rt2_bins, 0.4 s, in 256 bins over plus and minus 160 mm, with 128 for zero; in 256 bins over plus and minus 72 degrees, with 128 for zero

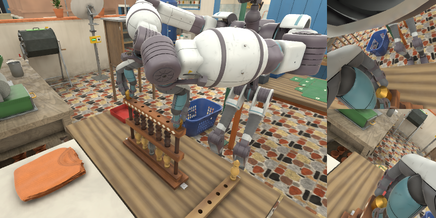R 789 -229 284, 0 0 -100, -6 -100 0, 22, tips 21 34 153, 34 76 154, 8 76 153. L 820 72 287, 0 0 -100, 91 42 0, 22, tips 21 -36 153, 34 -79 154, 9 -79 154. Base. Camera 1247 396 623, -65 -59 -49, -67 74 0

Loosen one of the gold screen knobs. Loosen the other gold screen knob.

0 128 129 127 128 128 200 241 129 135 124 127 124 127 128 123 126 128 129 128 128 127 200 242 128 123 124 127 132 126 128 132 126 128 128 128
